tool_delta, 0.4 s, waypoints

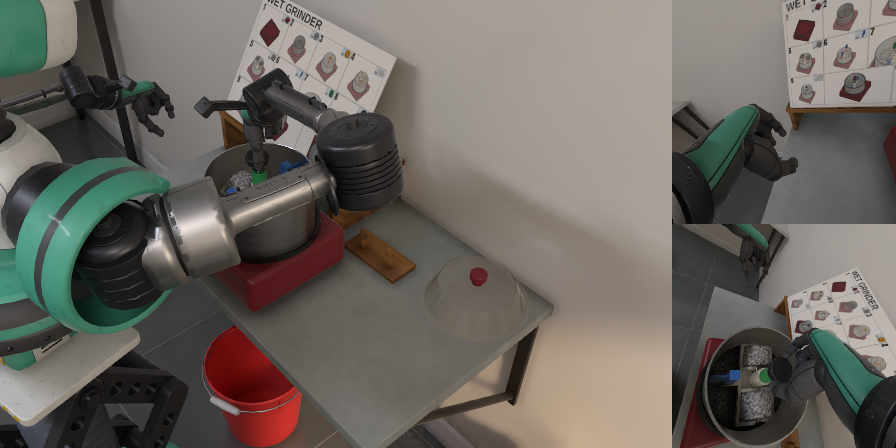R -147 781 1066, -1 100 0, -24 0 97, 24, tips 16 21 124, 15 75 125, 6 45 63, -10 43 56, -22 42 51. L -370 855 1289, 42 91 7, -29 20 -94, 24, tips 15 -20 124, 15 -74 125, 6 -43 74, -10 -41 66, -21 -39 60. Base. Camera 1050, 0 67 75, 100 0 0

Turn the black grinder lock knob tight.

R499498501500500588485t501517496i502478495m500500500r500500500l500500500 L501500500500500500501t500500500i500501500m500500500l500500500 B500500500
